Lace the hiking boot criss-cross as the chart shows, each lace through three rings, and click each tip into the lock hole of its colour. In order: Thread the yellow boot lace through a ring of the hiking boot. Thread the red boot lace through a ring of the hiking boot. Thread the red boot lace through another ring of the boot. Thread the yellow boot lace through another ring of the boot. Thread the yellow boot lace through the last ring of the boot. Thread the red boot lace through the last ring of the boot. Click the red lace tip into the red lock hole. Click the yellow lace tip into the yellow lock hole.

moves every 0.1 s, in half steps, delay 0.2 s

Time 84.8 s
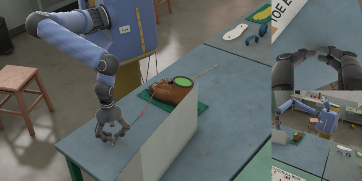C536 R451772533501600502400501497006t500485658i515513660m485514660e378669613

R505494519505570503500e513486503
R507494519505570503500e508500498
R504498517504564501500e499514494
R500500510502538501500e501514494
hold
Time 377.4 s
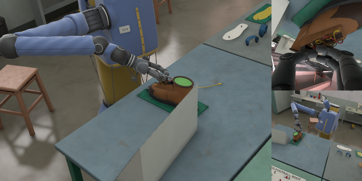C536 R515748604585552492493527596000t500492658i515507660m485508659e335697622

hold
hold
hold
hold
hold
R503496505
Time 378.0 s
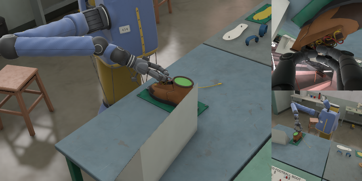C536 R515748604585552491493527596000t500492658i515508660m485508659e335697622

R504494509t500501499i500498499m500501501
R505494511
R502494510
R502496508
hold
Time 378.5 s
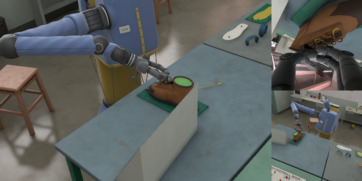C536 R516747605585552492493527596000t500491658i515508660m485509659e335697622

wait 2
R500498502
R502500500498498500500
hold
R502500500499498502500
R500500500
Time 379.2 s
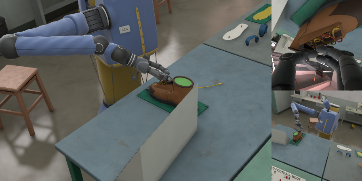C536 R516748605585552492492527596000t500491658i515508660m485509659e335697622

R497502497498500500500
R497502495
R497502495
R499500494
R496500493
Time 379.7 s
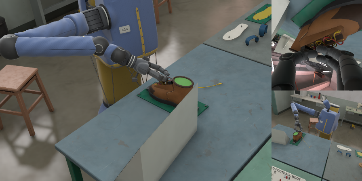C536 R515749604585552492492528596000t500491658i515508660m485509659e335697622

R496500493
R497502495
R499502496
R501498504i500497499
hold
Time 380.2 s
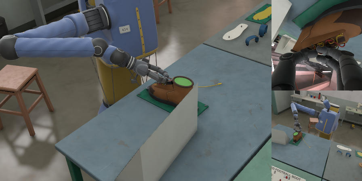C536 R515750602585552492492528596000t500492658i515508660m485509659e335698622

hold
hold
hold
hold
Rt500501499i500498499
Rt500498499i500501499m500502500
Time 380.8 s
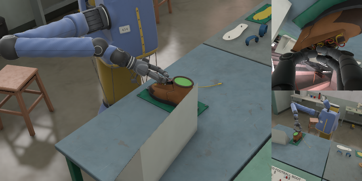C536 R515750602585552492492528596000t500491658i515507660m485509659e335698622

Rt500495500i500505500m500504501
Rt500494500i500506500
Rt500494501i500506500m500503500
Ri500504500m500502500
Rt500497501i500503500
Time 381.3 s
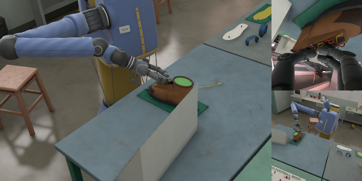C536 R515750602585552492492528596004t500486658i515513660m485513660e335698622

Ri500501500
Rt500498501i500499500
hold
Rt500499501
hold
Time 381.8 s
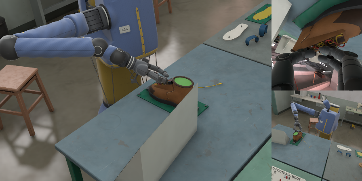C536 R515750602585552492492528596008t500483659i515514660m485514660e335698622

R501494504t500500501
R499490504
R498486507t500501500
R496480509
R492474510495496503500t500501499
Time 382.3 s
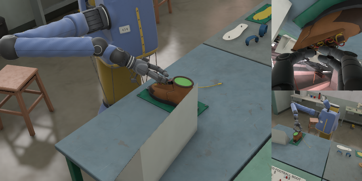C536 R514748602585552492492528596008t500483659i515514660m485514660e334698623

R484468510486488510500t500501499
R477466508475476516500
R474474502465462523500
R480486501467464525500e513464501
R492494502483480514500e511472501
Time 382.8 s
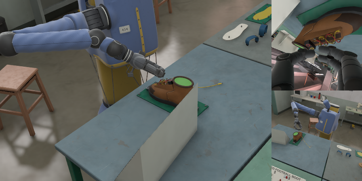C536 R509742604580560496472543586007t500484659i515514660m485514660e334693625

R499496502e502490501
Re498502500
hold
R507500504504496491500
R517504510516488471500
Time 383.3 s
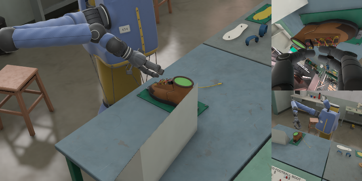C536 R507741604577564498462547580007t500484659i515514660m485514660e335689625

R521508511527482458500
R521510509527480452500e472580503
R523510511527478452500e484570496
R521514509523482459500e500556490
R516524504513492476500e505546488
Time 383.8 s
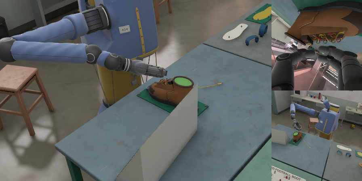C536 R514743607592534522465542584007t500484659i515514660m485514660e330705624

R511524501e504528493
R506516499e503516495
R505512497
R503502495
R501500496
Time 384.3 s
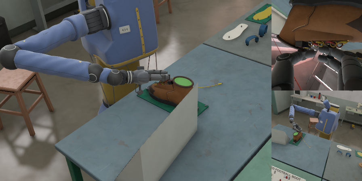C536 R516748606594523527466541585007t500484659i515514660m485514660e332711622

R501494496
R501494496
R501496496
R501496498
R500496500
